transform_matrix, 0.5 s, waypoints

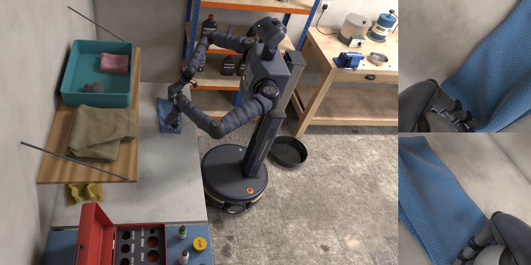R 505 -140 824, -1 -1 -100, 90 44 -1, 0, tips 10 45 123, 19 43 123, 4 53 126, -13 47 122, -28 48 109. L 508 114 850, -44 4 -90, -89 8 44, 0, tips 14 -37 125, 22 -52 126, 4 -52 126, -12 -47 121, -27 -49 110. Base. Camera 673 1385 2204, -16 -66 -73, -99 9 13
right matrix: -0.441 0.898 -0.011 0.505 0.898 0.441 -0.006 -0.140 0.000 -0.013 -1.000 0.824; gripper: 0.000; thumb: 0.010 0.045 0.123; index: 0.019 0.043 0.123; middle: 0.004 0.053 0.126; ring: -0.013 0.047 0.122; little: -0.028 0.048 0.109
left matrix: -0.090 -0.893 -0.440 0.508 -0.996 0.081 0.039 0.114 0.001 0.442 -0.897 0.850; gripper: 0.000; thumb: 0.014 -0.037 0.125; index: 0.022 -0.052 0.126; middle: 0.004 -0.052 0.126; ring: -0.012 -0.047 0.121; little: -0.027 -0.049 0.110
base: 0.000 0.000 0.000

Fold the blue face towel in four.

right matrix: -0.441 0.898 -0.012 0.504 0.898 0.441 -0.006 -0.140 0.000 -0.013 -1.000 0.824; thumb: 0.017 0.063 0.115; index: 0.019 0.036 0.120; middle: 0.005 0.047 0.123; little: -0.028 0.049 0.109
left matrix: -0.091 -0.812 -0.576 0.508 -0.996 0.073 0.053 0.114 -0.001 0.579 -0.816 0.846; thumb: 0.017 -0.064 0.114; index: 0.020 -0.038 0.120; middle: 0.005 -0.044 0.122
